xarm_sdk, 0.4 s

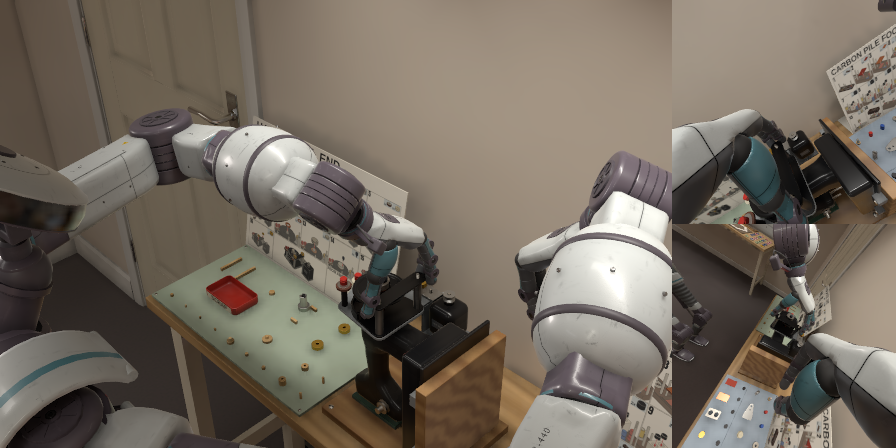R 686 -416 1168, -2 -17 -99, 10 98 -17, 4, tips 22 40 153, 24 76 155, 8 54 93. L 670 -132 1076, 1 0 -100, -100 1 -1, 113, tips 21 10 153, 35 -123 155, 9 -125 154. Base. Camera -111 -908 1948, 53 63 -56, 75 -67 -4
right.set_servo_cartesian([686.3, -416.4, 1167.5, -170.3, -0.1, 173.9])
right.set_gripper_position(29)
right.move_thumb(21.7, 40.5, 152.9)
right.move_index(23.8, 75.5, 154.9)
right.move_middle(8.5, 54.4, 93.1)
left.set_servo_cartesian([670.2, -131.6, 1075.7, -179.5, -0.2, -90.3])
left.set_gripper_position(810)
left.move_thumb(21.4, 9.7, 152.9)
left.move_index(34.7, -123.1, 154.6)
left.move_middle(8.6, -125.2, 154.3)
base.move(0.0, 0.0, 0.0)

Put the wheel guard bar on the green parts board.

right.set_servo_cartesian([686.3, -416.3, 1167.5, -170.3, -0.1, 173.9])
right.set_gripper_position(30)
right.move_thumb(21.6, 40.4, 153.0)
right.move_index(23.2, 75.1, 154.9)
right.move_middle(8.5, 54.5, 93.4)
left.set_servo_cartesian([670.2, -131.6, 1078.7, -179.5, -0.1, -90.2])
left.set_gripper_position(703)
left.move_thumb(21.4, 0.2, 155.0)
left.move_index(33.9, -118.3, 155.6)
left.move_middle(8.8, -120.9, 154.5)
base.move(-0.1, 0.0, 0.0)
